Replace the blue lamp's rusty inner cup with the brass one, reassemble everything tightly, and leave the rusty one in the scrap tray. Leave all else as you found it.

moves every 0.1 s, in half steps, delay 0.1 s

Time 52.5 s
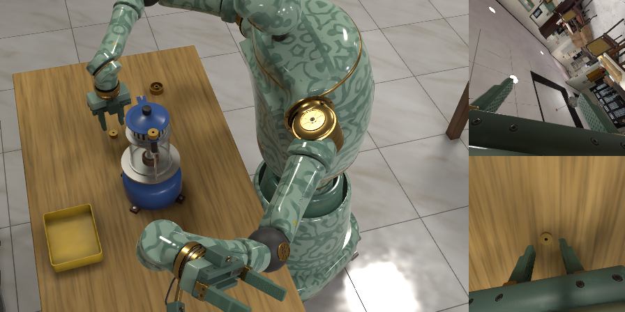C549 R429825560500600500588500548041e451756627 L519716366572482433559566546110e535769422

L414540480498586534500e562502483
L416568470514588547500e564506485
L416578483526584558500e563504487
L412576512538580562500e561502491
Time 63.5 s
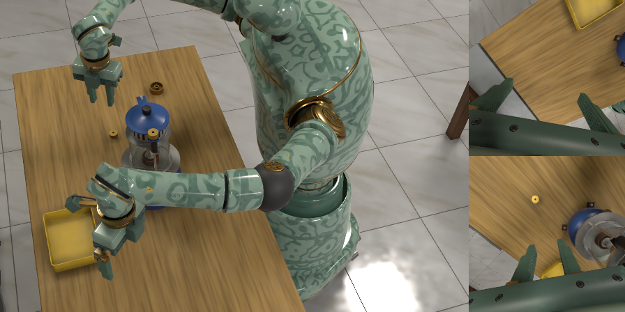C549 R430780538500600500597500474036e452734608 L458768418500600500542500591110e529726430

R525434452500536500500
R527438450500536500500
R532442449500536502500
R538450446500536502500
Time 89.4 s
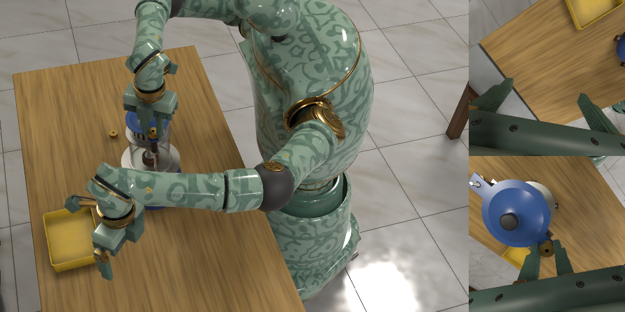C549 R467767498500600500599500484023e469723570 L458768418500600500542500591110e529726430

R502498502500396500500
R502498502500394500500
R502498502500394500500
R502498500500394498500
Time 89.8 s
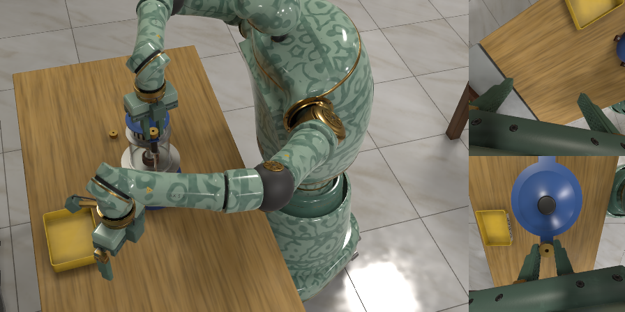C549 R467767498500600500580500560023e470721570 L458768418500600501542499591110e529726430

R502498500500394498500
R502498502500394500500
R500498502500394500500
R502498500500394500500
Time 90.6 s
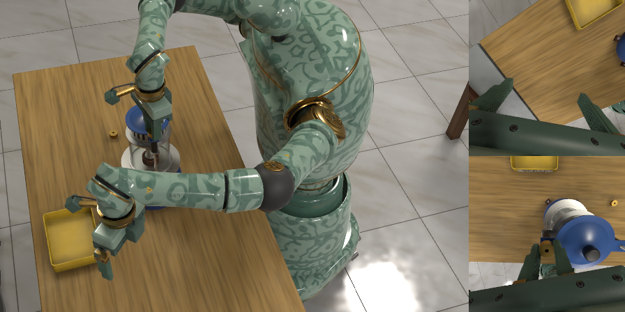C549 R467767498500600500441500581023e472719570 L458768418500600501542499591110e529726430

R502492500500498500500
R502494500
hold
hold
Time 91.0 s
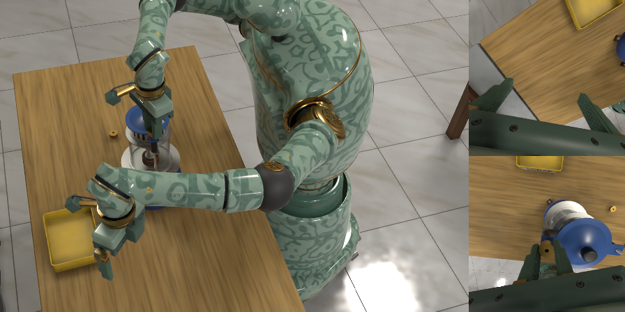C549 R467765498500600500438500579023e472718570 L458768418500600501542499591110e529726430

R506482503500504500500
R513468508500508500500e503490507
R531476520500520500500
R550494529500530500500
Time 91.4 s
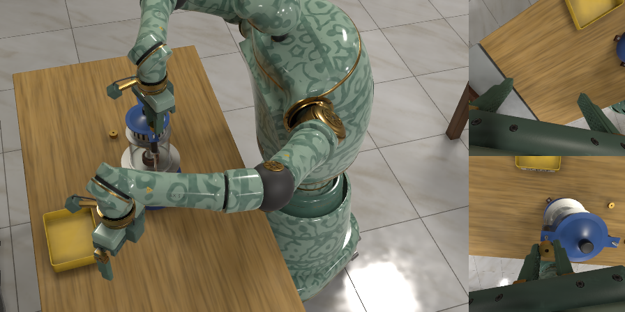C549 R469761499500600500442500582023e473717570 L458768418500600501542499591110e529726430

R555508530500534500500
R558514529500538498500
R554522526500538498500
R551530523500536500500
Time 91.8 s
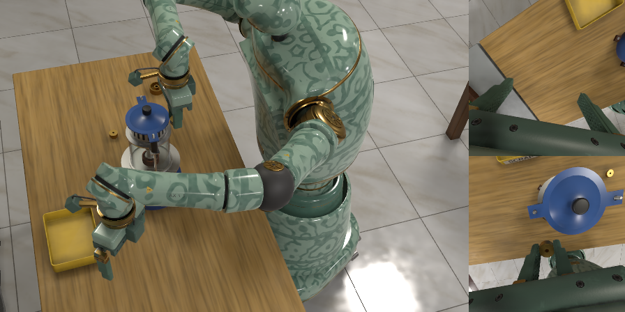C549 R481763505500600500466500594023e469716576 L458768418500600501542499591110e529726430

R547540519500536500500
R542548516502536498500
R534552512502536498500
R526556511500536500500
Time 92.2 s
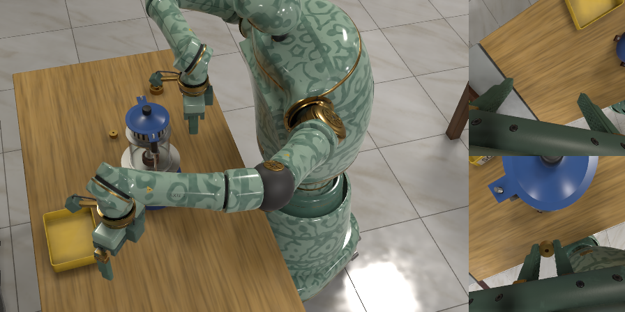C549 R491773509500600501494499600023e466720577 L458768418500600501542499591110e529726430

R523558510500536500500
R519560509500536500500
R515562509500538500500
R513562508500538502500
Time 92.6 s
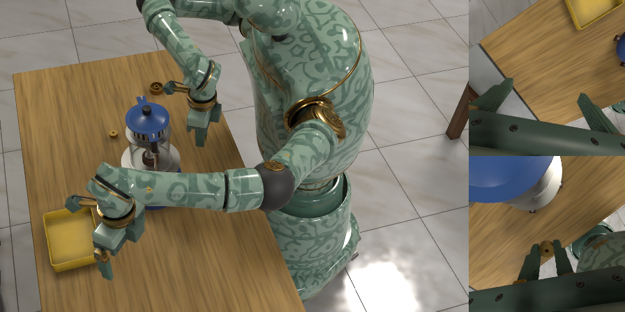C549 R495787511500600501522499598023e463728576 L458768418500600501542499591110e529726430

R512562510500536502500e487548494
R512560512500536500500
R510560514500536500500
R510560514500536500500
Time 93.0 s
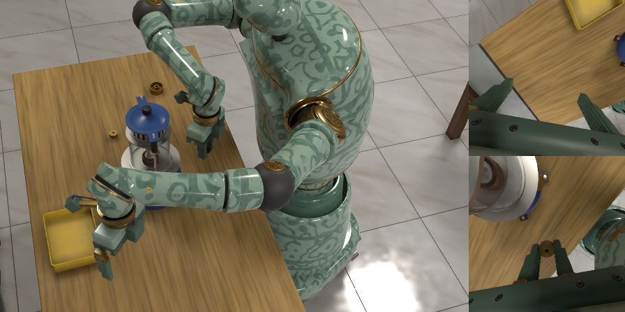C549 R498801514500600501548499588023e460738575 L458768418500600501542499591110e529726430

R511560516500536500500
R511558518500536502500
R513558519500536502500
R513560519500536500500
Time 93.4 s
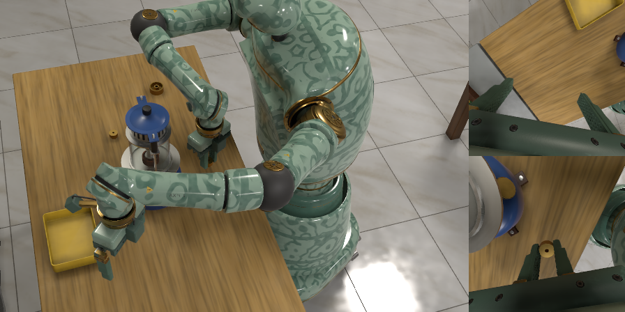C549 R500814517500600500571500571023e458748575 L458768418500600501542499591110e529726430

R513558521500536500500
R513558521500536500500
R510558514498528502500
R504554509500520502500
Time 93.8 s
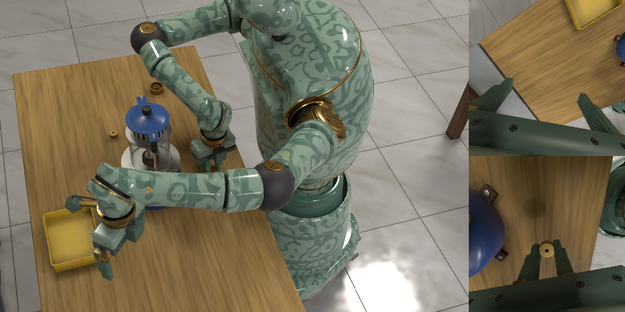C549 R502828521500600500587500549023e457759576 L458768418500600501542499591110e529726430

R503540505500510500500e502536502
R502524500
R500510500
hold
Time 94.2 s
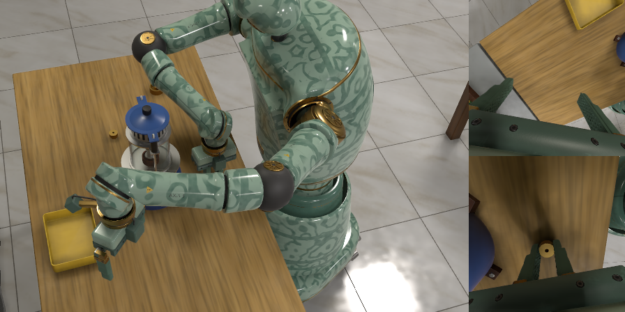C549 R503836522500600500590500543023e457766576 L458768418500600500542500591110e529726430

hold
hold
R500500500
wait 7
R500498500500500500518
hold
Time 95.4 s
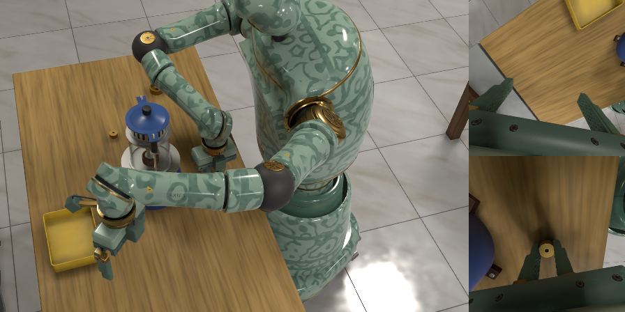C549 R503836522500600500590500543023e457766576 L458768418500600500542500591110e529726430

hold
R502500500
hold
R500484500
R500462502500498500500
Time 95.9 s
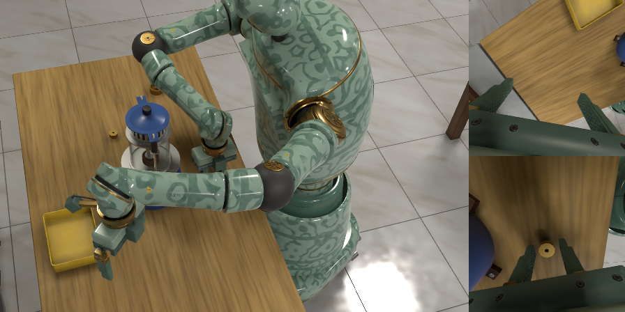C549 R503835522500600500590500543041e457766576 L458768418500600501542499591110e529726430

R498436502500490500500
R492416499500478500500
R484402497500472500500
R480400496500470500500
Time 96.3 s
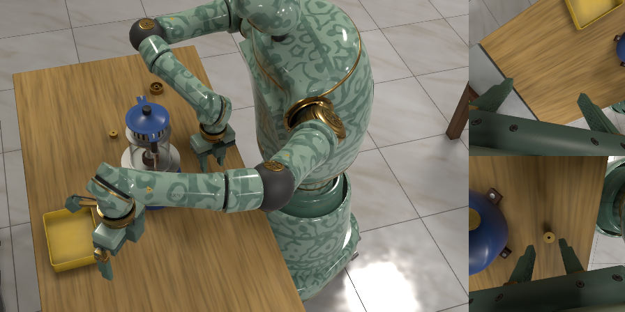C549 R501820522500600500585500553041e456757577 L458768418500600501542499591110e529726430

R479402494500470498500
R477402490500470498497
R482402489500468500500e511438508
R486400487500470500500
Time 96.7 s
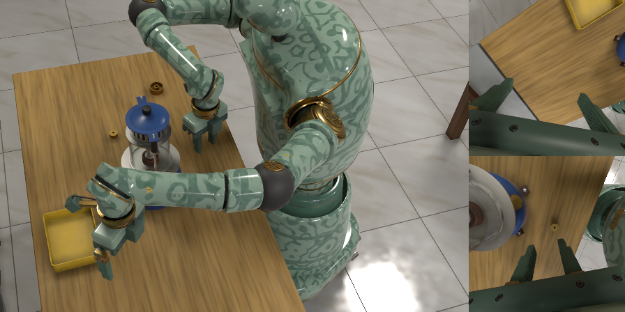C549 R496798520500600500570500572038e456741581 L458768418500600501542499591110e529726430

R484402485500470500500
R481402484500470500500
R468408486500470500500
R452416487500470500500
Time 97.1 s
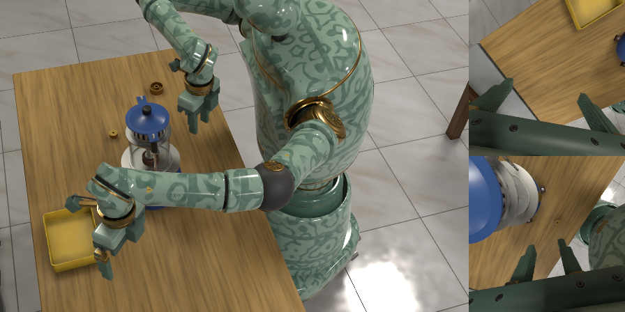C549 R492776517500600500551500586038e460726582 L458768418500600500542500591110e529726430

R435428488500470500500
R422444492500470500500
R411458496500468502500
R407470497500470502500
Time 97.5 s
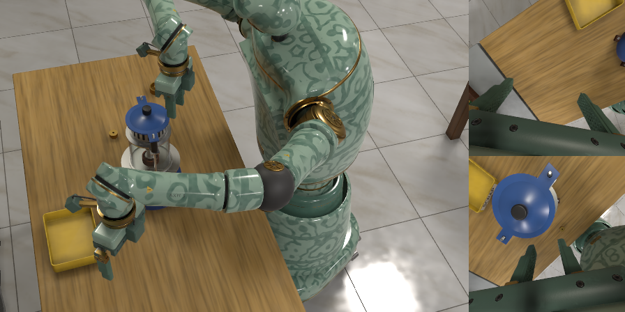C549 R476761514501600500530500596038e465717585 L458768418500600500542500591110e529726430

R425490499500476500500
R453514500500484502500
R477524502500492502500
R494526501
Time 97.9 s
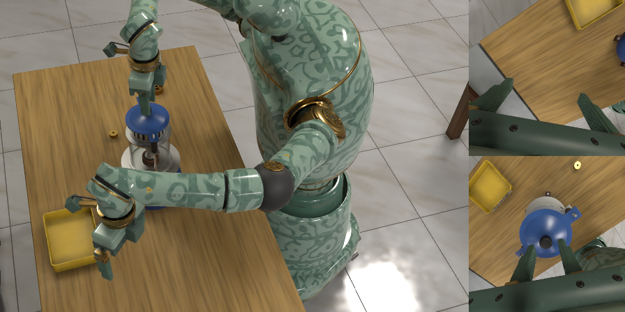C549 R462761514500600500514500599038e465716586 L458768418500600500542500591110e529726430

R500518500
R502508500
hold
R502498500500500500462
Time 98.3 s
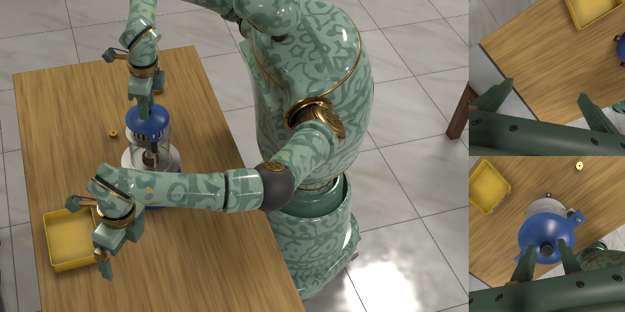C549 R462764514500600500514500599038e463718586 L458768418500600501542499591110e529726430

hold
hold
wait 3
R502478500
R503456505
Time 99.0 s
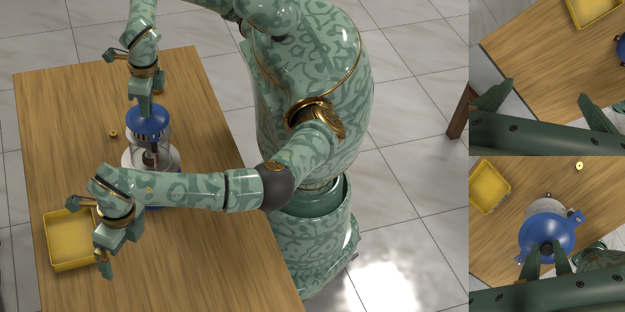C549 R462764514500600500514500599021e464718586 L458768418500600500542499591110e529726430

R517452519
R532456536
R544466561
R548476580e487492573
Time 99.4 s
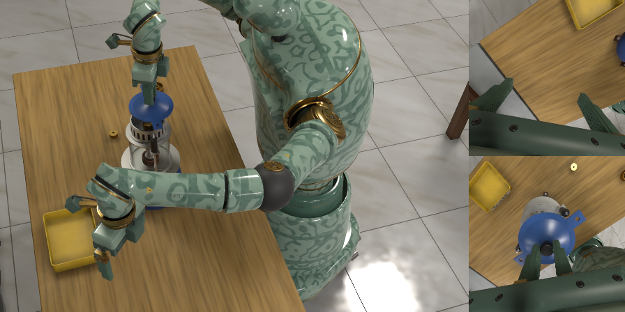C549 R466754520500600500514500599021e465711594 L458768418500600501542499591110e529726430

R546496592e481504580
R538518592
R524546582
R514570570
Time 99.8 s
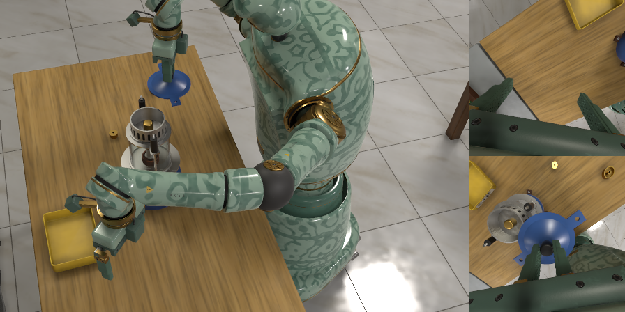C549 R475755536500600499514501599021e462713607 L458768418500600501542499591110e529726430

R509584552
R509594540
R509596528502500500500
R508600522
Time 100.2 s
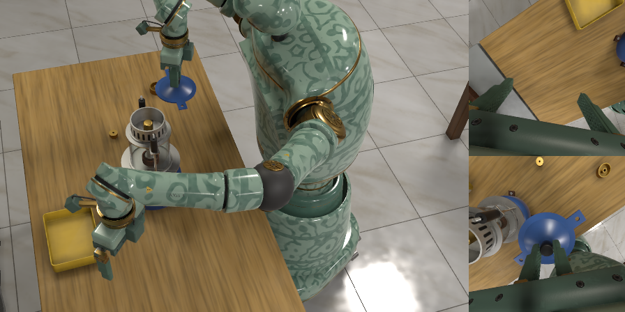C549 R477773549500600499514501599021e456724618 L458768418500600501542499591110e529726430

R511600516
R514598513
R517598509
R517598505
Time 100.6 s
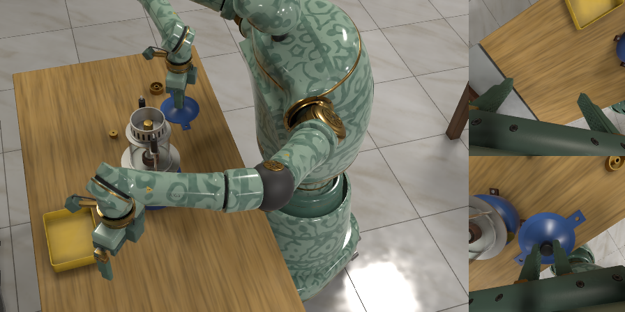C549 R479796552500600500514500599021e452737620 L458768418500600501542499591110e529726430

R518598503
R518596503
R512580502
R506564503
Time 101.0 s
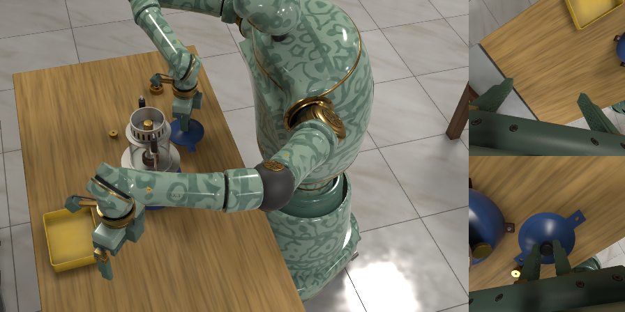C549 R483819553500600500514500599021e449751616 L458768418500600500542500591110e529726430

R502542502
R502522500
R502506500
hold
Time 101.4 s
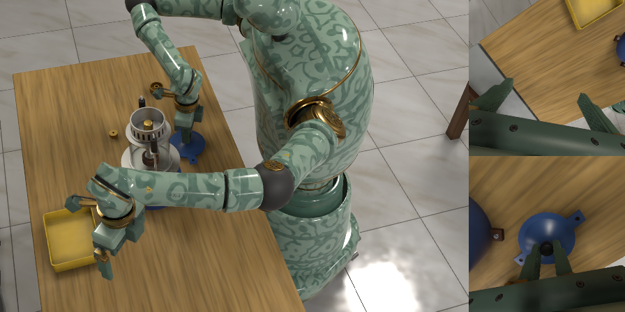C549 R483830553500600500514500599021e449757615 L458768418500600500542500591110e529726430

hold
R500498500
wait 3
R502500500500500500517
hold
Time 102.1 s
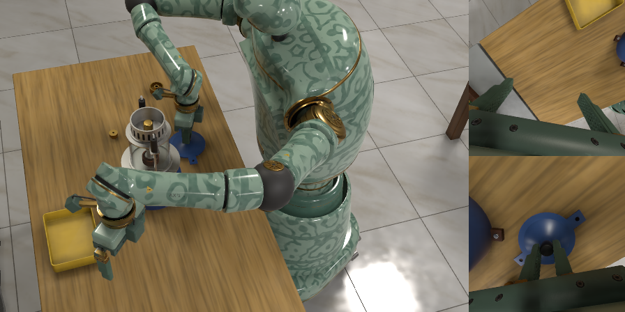C549 R483830553500600500514500599021e449757615 L458768418500600500542499591110e529726430

R502498500
R500482500
R500462500
R495440495502508500500
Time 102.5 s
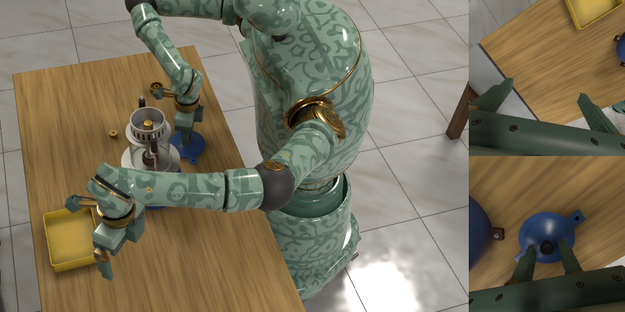C549 R483828553500600500514500599038e449756615 L458768418500600500542499591110e529726430

R486422485502518500500
R483412481500524500500
R482404485500526500500
R486402489500526500500
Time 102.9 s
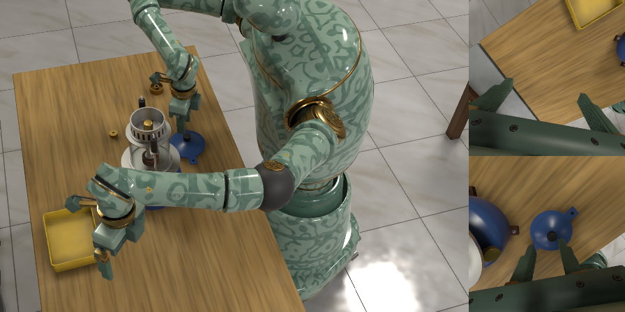C549 R481812551500600500525500597038e450747615 L458768418500600501542499591110e529726430

R488402490500526500490
R488402490500526500500
R486400489500526500500
R482402487500528500500
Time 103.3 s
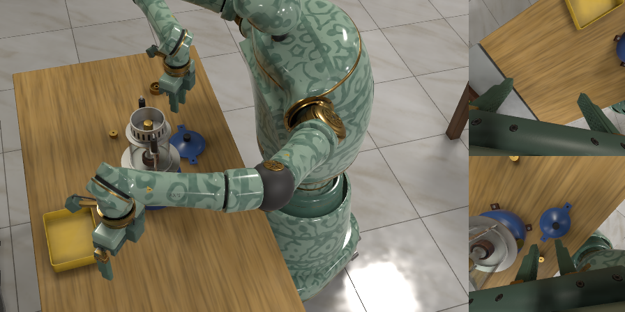C549 R477790548500600500544500590028e452735616 L458768418500600500542499591110e529726430

R477404482500528500500
R468414474500526500500
R456422462500526500500
R444448449500526500500
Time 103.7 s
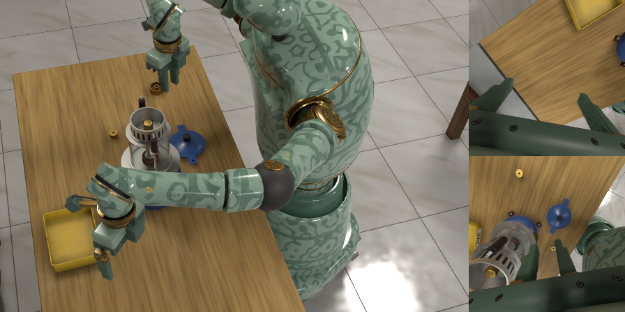C549 R472769544500600500562500579028e456723615 L458768418500600500542500591110e529726430

R435478441500526502500
R444508449500522502500
R462528465500514502500
R479542482500508502500
